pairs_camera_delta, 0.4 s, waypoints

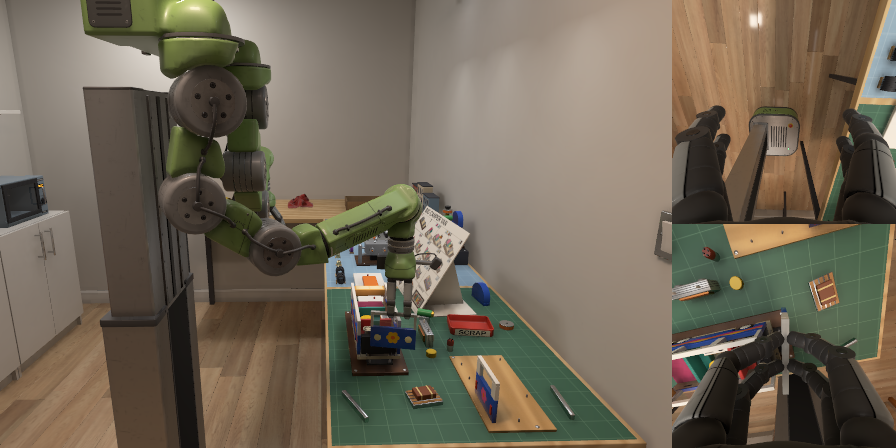R 147 203 1037, 1 97 24, -16 23 -96, 1, tips 18 -7 145, 18 11 145, -18 10 145, -18 -7 145. L -256 29 1572, 0 97 23, 100 -1 5, 126, tips 18 74 147, 18 -74 147, -18 -74 147, -18 74 147. Base. Camera 1407, 0 -97 -24

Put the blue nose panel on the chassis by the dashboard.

R: position x=-28 y=+16 z=+29 rotation rx=-0.2 ry=-11.2 rz=-2.0 grip=-1 thumb thumb_x=+0 thumb_y=+32 thumb_z=-24 index index_x=+0 index_y=-45 index_z=-36 middle middle_x=+0 middle_y=-46 middle_z=-38 ring ring_x=+0 ring_y=+44 ring_z=-37 | L: position x=+0 y=+0 z=+0 rotation rx=+0.0 ry=+0.0 rz=-0.1 | base forward=+0 left=+0 turn_left=+0.0
